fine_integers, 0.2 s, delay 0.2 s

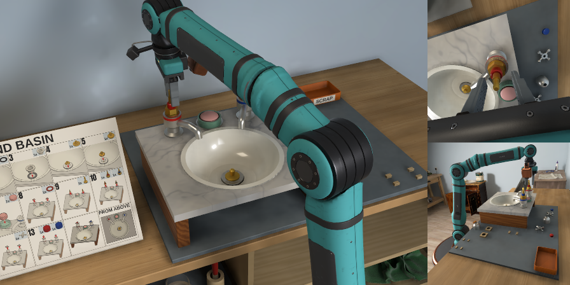R 671 236 238, 1 -2 -100, 100 6 1, 44. Camera -496 402 924, 79 -18 -58, -25 -97 -3
67111,23552,23776,21371,22755,-159,4353

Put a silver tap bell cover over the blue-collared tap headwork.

72939,16745,23325,19933,21951,-2261,6453
